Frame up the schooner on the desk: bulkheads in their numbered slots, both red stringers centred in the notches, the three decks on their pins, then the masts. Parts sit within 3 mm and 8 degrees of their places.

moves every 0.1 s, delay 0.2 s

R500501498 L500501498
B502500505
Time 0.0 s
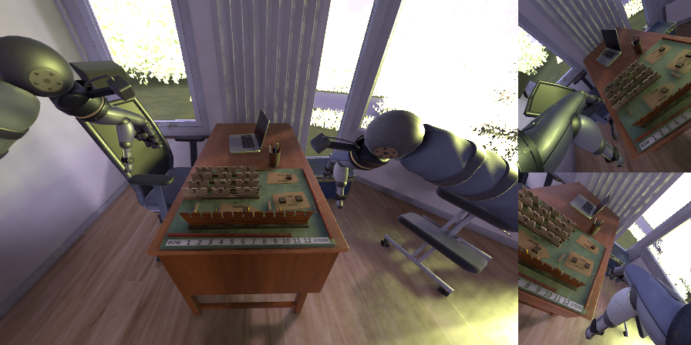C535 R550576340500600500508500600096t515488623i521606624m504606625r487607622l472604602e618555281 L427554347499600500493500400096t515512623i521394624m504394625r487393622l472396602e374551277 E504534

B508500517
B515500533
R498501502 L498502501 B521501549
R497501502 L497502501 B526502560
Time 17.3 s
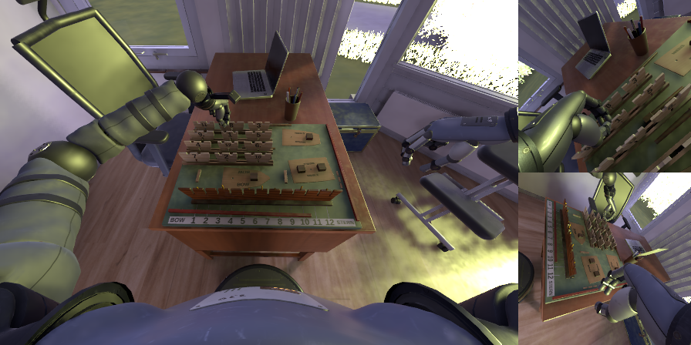C555 R592580313500600500424500565020t515529625i524564625m506564625r490540566l479539560e638546224 L466607383500600499486499401008t515463623i523441625m506441624r490460565l479461559e403570304 E500554

L495517508500493500500
L496515505500495500500
L498512502
L500510499500499500500
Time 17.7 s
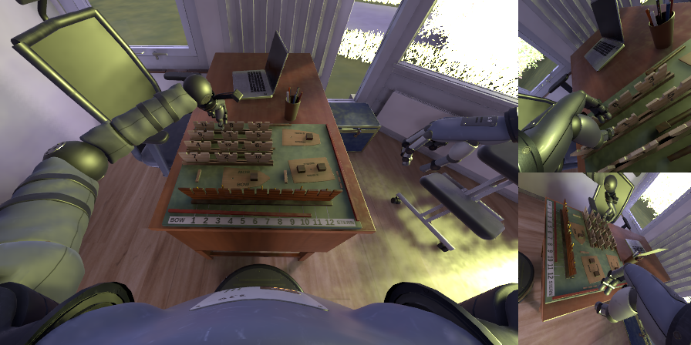C555 R592580313500600500424500565020t515529625i524564625m506564625r490540566l479539560e638546224 L464614388500600499499499400016t515469625i524438626m506438625r490460566l478461560e406573304 E500554

hold
hold
hold
hold
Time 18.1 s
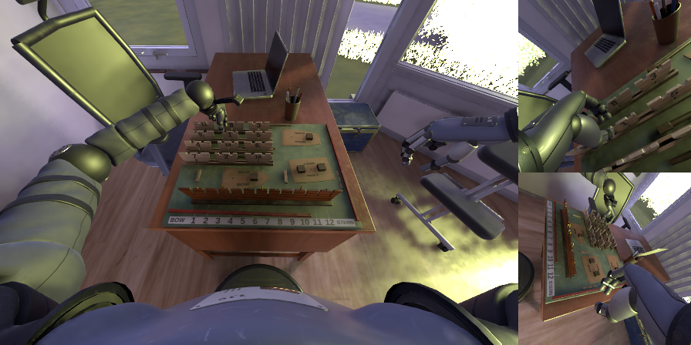C555 R592580313500600500424500565020t515529625i524564625m506564625r490540566l479539560e638546224 L464616388500600499499499400016t515469625i524438626m506438625r490460566l478461560e406574304 E500554

L500501499
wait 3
L501505498
L501511497
L501516498e504505500
L501517499t500495500i500505500m500504500e505504501
L501514499t500494500i500506500m500505500
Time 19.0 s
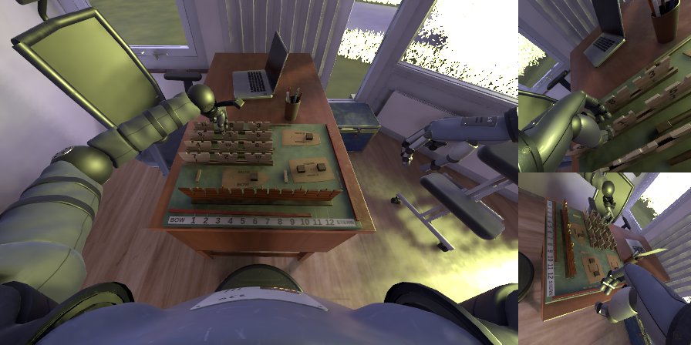C555 R592580313500600500424500565020t515529625i524564625m506564625r490540566l479539560e638546224 L464620387500600499499499400016t515469625i524438626m506438625r490460566l478461560e406575304 E500554

L500510498t500494500i500506500m500505500
Lt500495500i500507500m500505500
Lt500495500i500506500m500505500
Lt500499500i500502499m500505500
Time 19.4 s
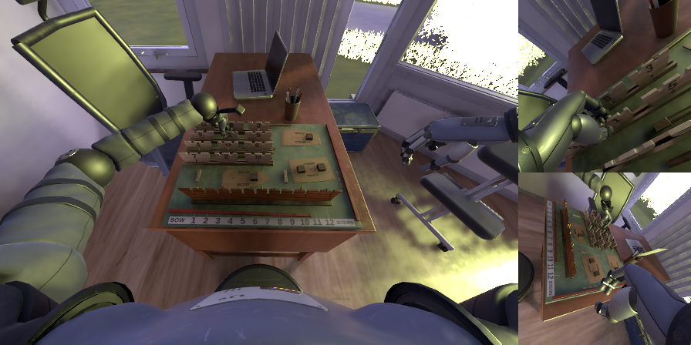C555 R592580313500600500424500565020t515529625i524564625m506564625r490540566l479539560e638545224 L464625387500600499499499400004t515463625i524444626m506443625r490460566l478461560e406577304 E500554

Lt500496499i499505499m500501500
Lt500491497i499506498m500502498r500500499l501500499
L500499499t501485495i498509497m500504497r500500497l501500497
L500491498t501484494m499506497
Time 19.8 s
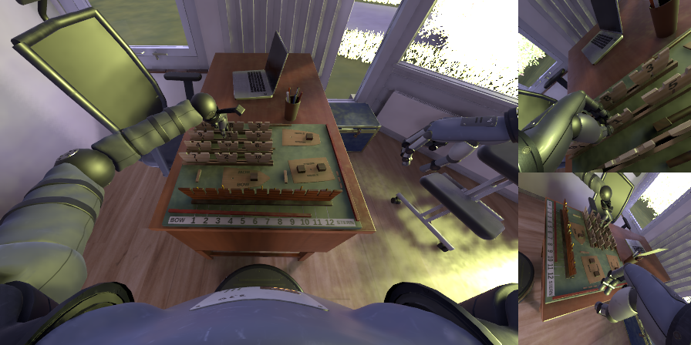C555 R592580313500600500424500565020t515529625i524564625m506564625r490540566l479539560e638545224 L464625387500600499499499400001t515463625i524447627m506446626r490460566l478461560e406577304 E500554

L500480498t501483494m499504498r500500497l501500497
L501463498t501484494r500500497l501500498
L500450496500502500500l500500498
L497450487500509500500t504484494i499504498m500505497r500500497l500500498
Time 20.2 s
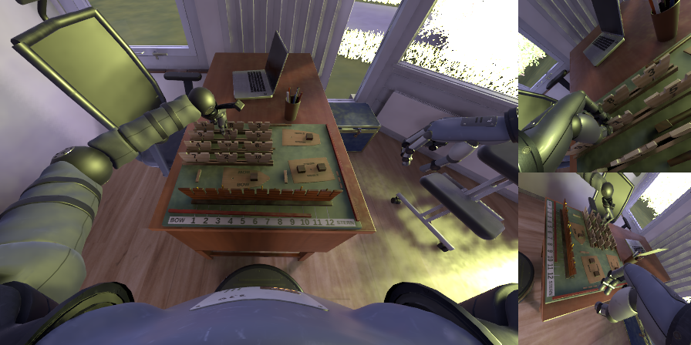C555 R592580313500600500424500565020t515529625i524564625m506564625r490540566l479539560e638545224 L464616387500600499500499400000t514463625i524450626m506446625r490460562l479461556e406574304 E500554

L494460475500517500500e479483492
L491478466500523500500t504484495r500499497l500499498e472490484
Re502505508 L490493461500526500500
L490500459500527500500
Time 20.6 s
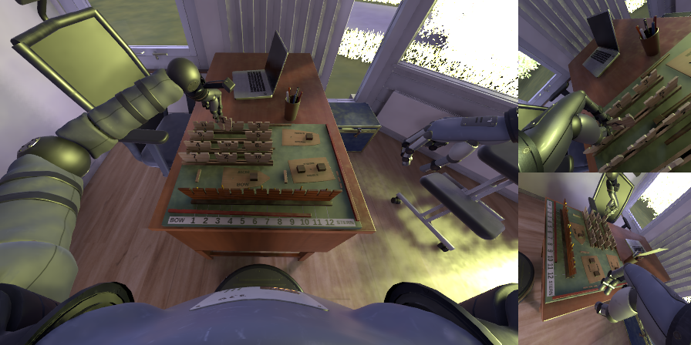C555 R592580313499600500424500565020t515529625i524564625m506564625r490540566l479539560e638545224 L462599378500600500478500403000t514463625i524450625m506446625r490460559l479460554e396566300 E500554

L490501460499528500500r500499498l500499498
L490502460499528500500
L490502459499528500500
L490502459499528499500t504483494m500505498r499499499
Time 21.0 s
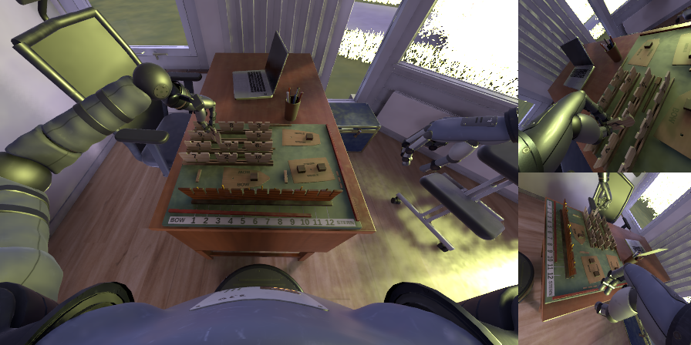C555 R592580313500600500424500565020t515529625i524564625m506564625r490540566l479539560e638546224 L457599362499600500441500419000t514463625i524450625m506446625r490458557l478459551e384567289 E500554

L490501459500528499500
L490501459500528500500
L490501460499528500500
L490502460499528500500
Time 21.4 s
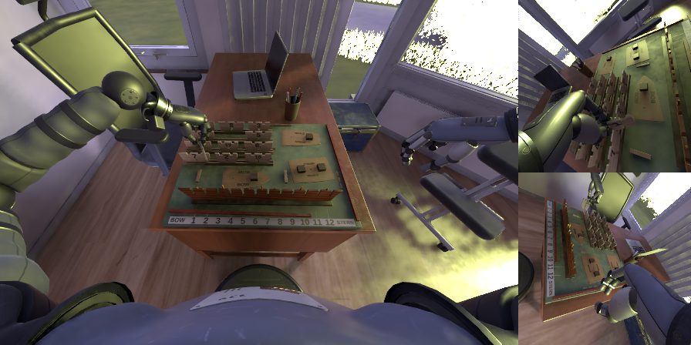C555 R592580313500600500424500565020t515529625i524564625m506564625r490540566l479539560e639546224 L453599344499600501413500450000t514463625i524450625m507445625r490458556l478459551e376566278 E500554

L490502460499527500500
L491502464499525500500t505483494m499506497r500499500e494497490
L493503469499521500500
L496507480499513500500
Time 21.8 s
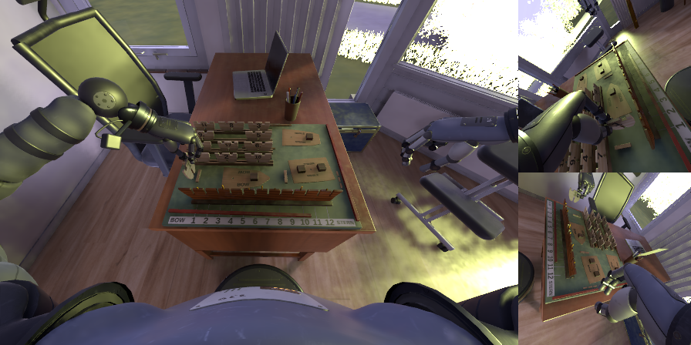C555 R592580313500600500424500565020t515529625i524564625m506564625r490540566l479539560e639546224 L449599327499600501400499491000t514463625i524450626m506445625r490457556l478459551e371565271 E500554

L498511490499506500500
L499511497
L500508499
L500505499
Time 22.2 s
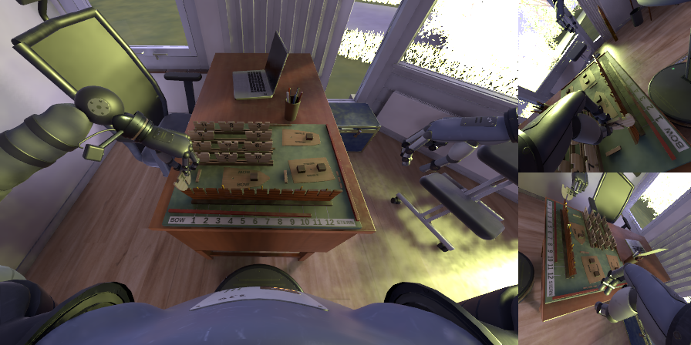C555 R592580313500600500424500565020t515529625i524564625m506564625r490540566l479539560e639546224 L448602323499600500400499500000t514463625i524450626m506446625r490457556l478459551e370565268 E500554

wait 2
L501500499
hold
Lt506483494m500506498
hold
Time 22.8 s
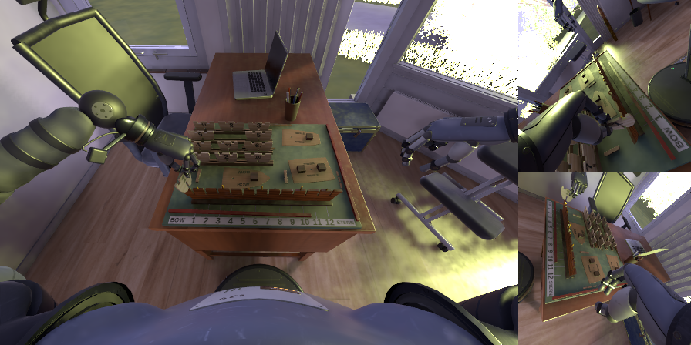C555 R592580313500600500424500565020t515529625i524564625m506564625r490540566l479539560e639546224 L448603323499600500400499500000t514463625i524450626m506446625r490457556l478459551e370566268 E500554

hold
L500494499500499500500
L500488499500496500500
L501490499500489500500
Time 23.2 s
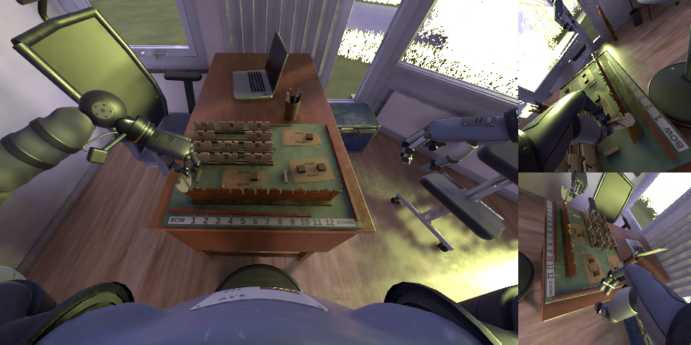C555 R592580313500600500424500565020t515529625i524564625m506564625r490540566l479539560e639546224 L448601323500600499400499499000t515463625i524450626m507446625r490457556l478459551e370565268 E500554

L502498500500485501500
L502506500500488500500
L501511499500494500500
L500509499
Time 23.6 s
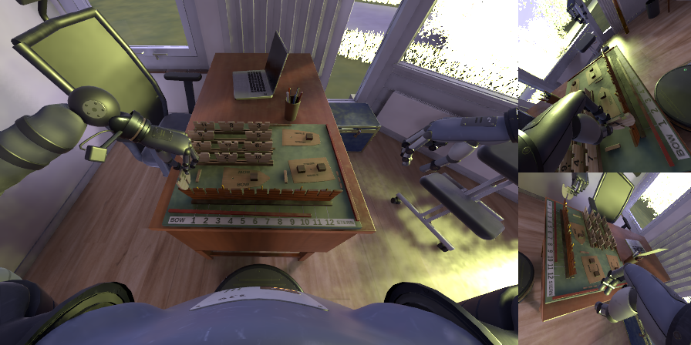C555 R592580313500600500424500565020t515529625i524564625m506564625r490540566l479539560e638546224 L448600323499600499402499483000t515463625i524450626m507446625r490457556l478459551e369564266 E500554

L500504499
hold
hold
hold
L500503499501501500500
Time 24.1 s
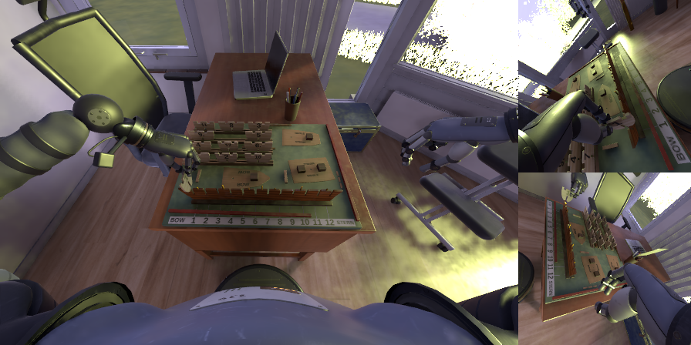C555 R592580313500600500424500565020t515529625i524564625m506564625r490540566l479539560e638546224 L448603323499600499402499481000t515463625i524450626m507446625r490457556l478459551e369565266 E500554

L500507498502502499500
L500513498502502499500
L500516499
L500519499
L500520499
